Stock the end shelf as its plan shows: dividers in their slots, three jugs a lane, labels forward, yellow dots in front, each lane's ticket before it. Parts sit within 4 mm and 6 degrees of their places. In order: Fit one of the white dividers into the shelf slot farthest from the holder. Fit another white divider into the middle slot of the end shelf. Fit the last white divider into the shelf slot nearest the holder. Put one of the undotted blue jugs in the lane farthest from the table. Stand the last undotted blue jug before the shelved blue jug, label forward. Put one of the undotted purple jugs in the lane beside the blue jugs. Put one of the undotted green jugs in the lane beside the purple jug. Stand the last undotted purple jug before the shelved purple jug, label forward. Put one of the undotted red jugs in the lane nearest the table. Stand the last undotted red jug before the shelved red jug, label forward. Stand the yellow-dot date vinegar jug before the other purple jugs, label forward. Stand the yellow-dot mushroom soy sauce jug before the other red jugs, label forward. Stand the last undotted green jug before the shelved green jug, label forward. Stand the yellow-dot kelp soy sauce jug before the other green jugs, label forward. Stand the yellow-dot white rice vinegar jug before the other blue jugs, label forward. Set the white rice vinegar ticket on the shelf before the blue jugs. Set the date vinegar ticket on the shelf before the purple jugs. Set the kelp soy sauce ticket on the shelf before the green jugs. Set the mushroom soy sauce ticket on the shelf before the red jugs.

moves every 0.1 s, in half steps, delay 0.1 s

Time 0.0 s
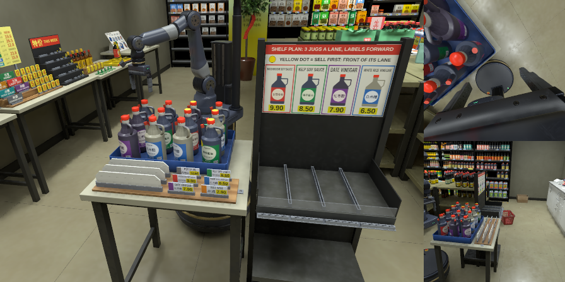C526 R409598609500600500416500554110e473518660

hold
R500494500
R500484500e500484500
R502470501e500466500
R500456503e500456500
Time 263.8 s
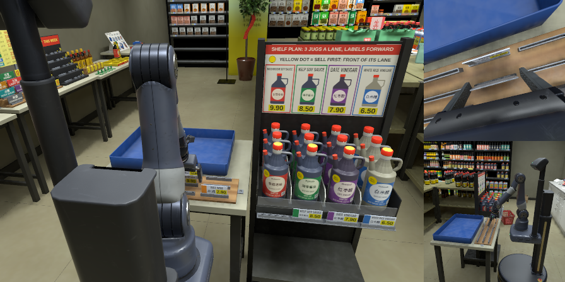C526 R471652481507593536598500481110e467530409

R500500500500500500497
hold
hold
R501498498500500500497
hold
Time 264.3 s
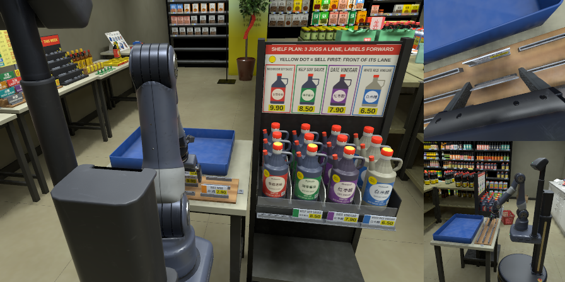C526 R471652481507593536598500481104e467530409

R501500498500500500497
hold
R502500501500500500497
hold
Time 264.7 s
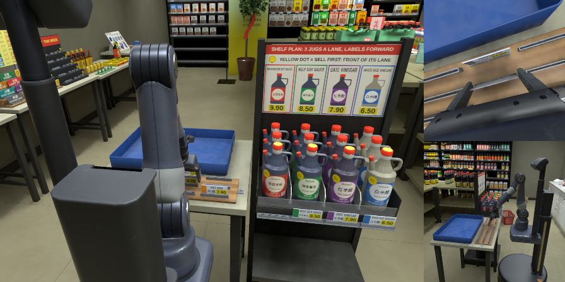C526 R471652481507593536598500481098e467530409

R500498500500500500497
hold
R501500498500500500497
hold
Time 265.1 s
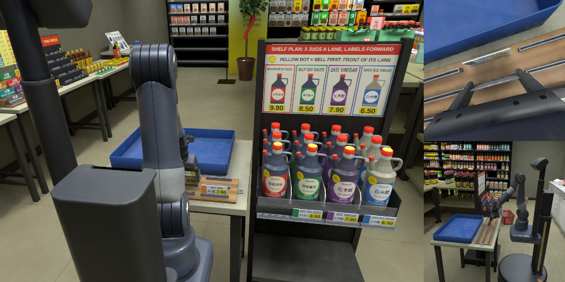C526 R471652481507593536598500481094e467530409

hold
R500482500
R500454500
R513430489
R537420473
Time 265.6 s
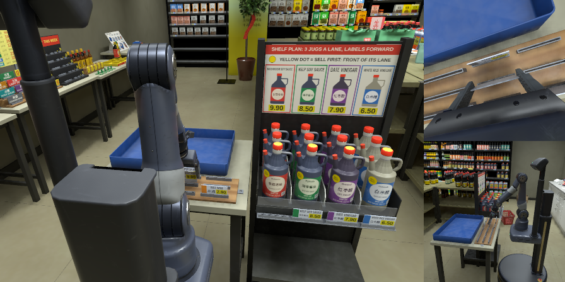C526 R472643480507593536598500481094e467529399

R564432453
R587462435
R601484425
R605492423498500499500
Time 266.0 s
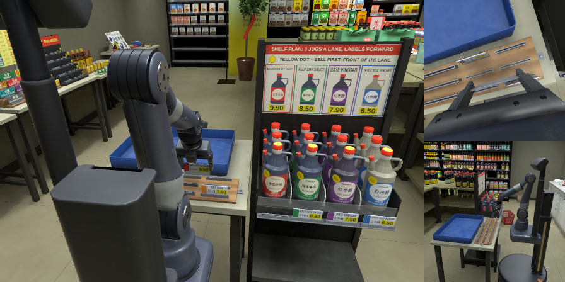C526 R492633465506593537598501481094e462530381

R609500426
R612510431
R615522440
R618534447
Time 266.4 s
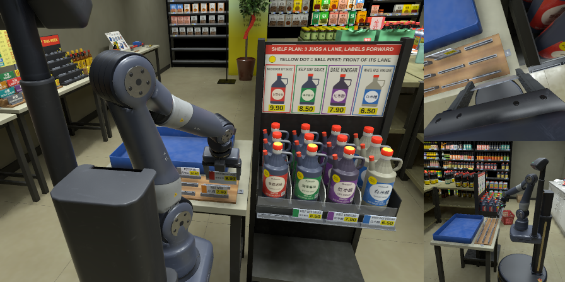C526 R513634453506593537598501482094e459530387

R616546453
R614554462
R608560470
R592560478
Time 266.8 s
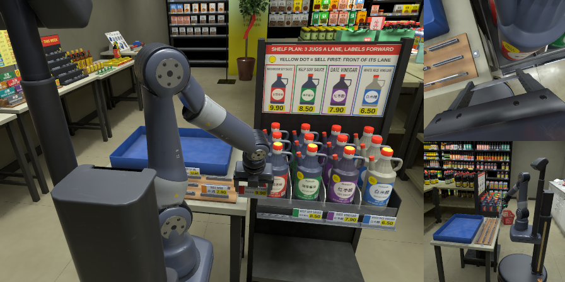C526 R537645445506593537598500482094e479530399

R575552485
R554538490
R535524493
R515510496
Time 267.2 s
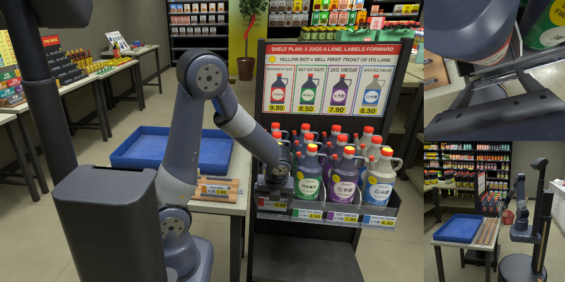C526 R550653442507593537598500482094e495534403

R503502500498500499500
hold
hold
hold
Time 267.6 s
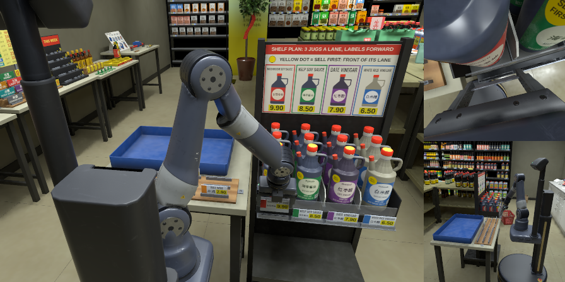C526 R550654442507593536598499482094e495534404

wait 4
R501512506
R500524510502502501500
R500526507
R500522503
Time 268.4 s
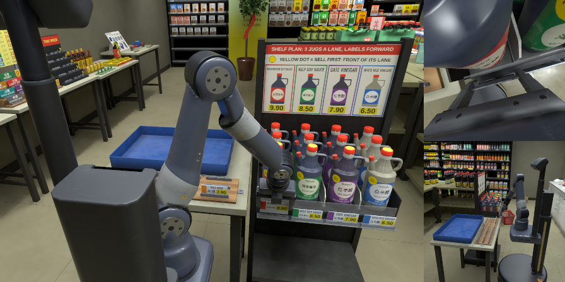C526 R550658444507593536598500481094e499535405

R500522500
R500522500
hold
hold
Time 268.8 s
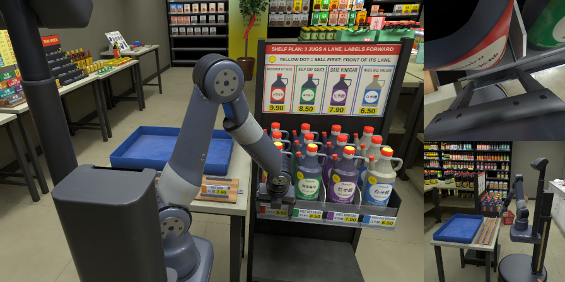C526 R550662444507593536598500481094e502537407

R498500499
hold
hold
R500500500499500502505
hold
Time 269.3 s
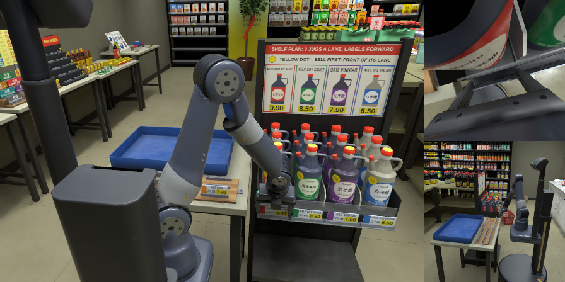C526 R550662444507593536598500481098e502537407

hold
hold
hold
hold
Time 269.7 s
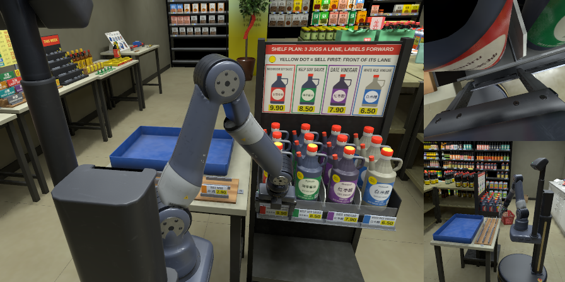C526 R550662444507593536598501481099e502537407

R498498499
R496484485
R494470468
R495462459
R497458456
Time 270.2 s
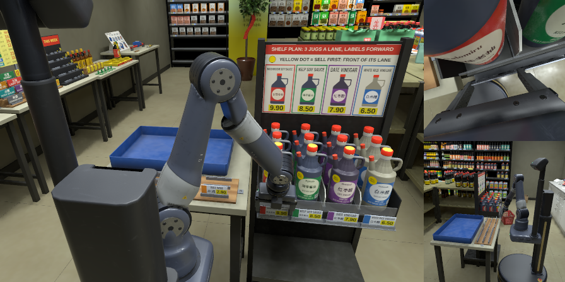C526 R549658439507593536598500481099e497534403

R503446445
R511436434
R515436435
R514444443
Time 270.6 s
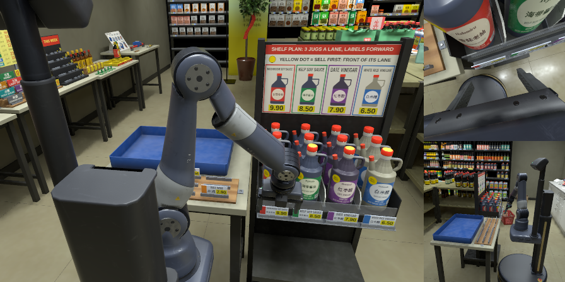C526 R551645427507593536598500481099e486531396

R511458458
R510470470
R505486484
hold
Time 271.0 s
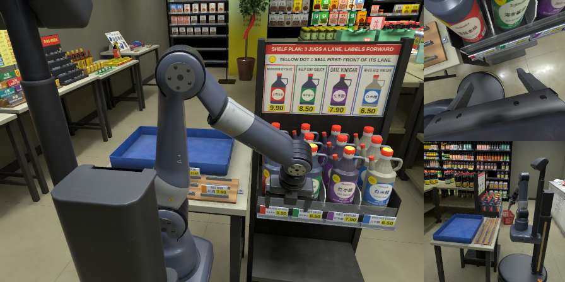C526 R553637418507593536598500481099e483530395

hold
hold
hold
hold
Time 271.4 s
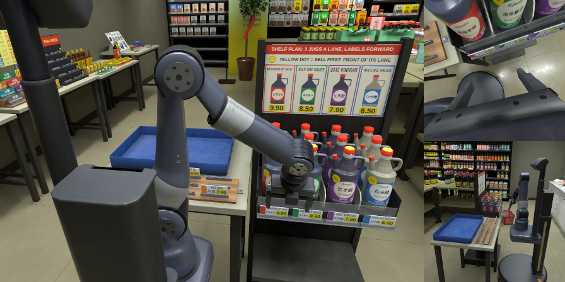C526 R553637418507593536598500481099e483530395

hold
hold
hold
hold
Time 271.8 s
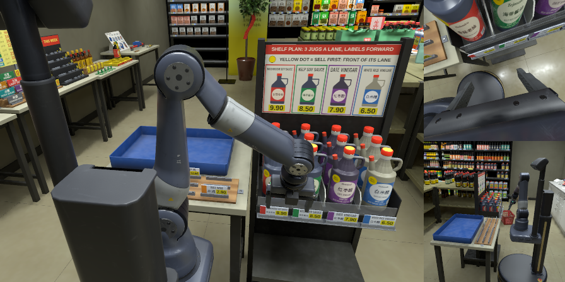C526 R553637418507593536598500481099e483530395

done
